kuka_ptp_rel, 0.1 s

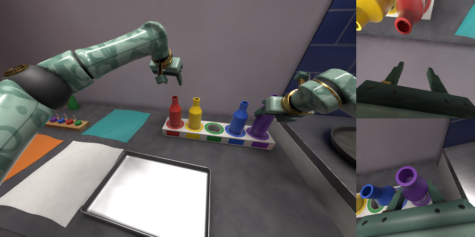R joints 118 50 -92 105 -141 81 35, 668 -239 993, 71 3 -71, 4 -100 0, 55. L joints 122 25 -84 69 102 -89 62, 744 145 1073, 63 -10 -77, 17 99 1, 60. Torso joints 187. Base. Camera 224 17 1237, 81 16 -57, 20 -98 0

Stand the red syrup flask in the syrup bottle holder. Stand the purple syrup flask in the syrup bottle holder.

R: PTP_REL {A1 -0.61, A2 0.14, A3 -0.11, A4 0.37, A5 -0.59, A6 -0.36, A7 0.61}
R: GRIP(44.8)
L: PTP_REL {A1 0.03, A2 0.01, A3 -0.01, A4 0.07, A5 0.01, A6 -0.03, A7 0.07}
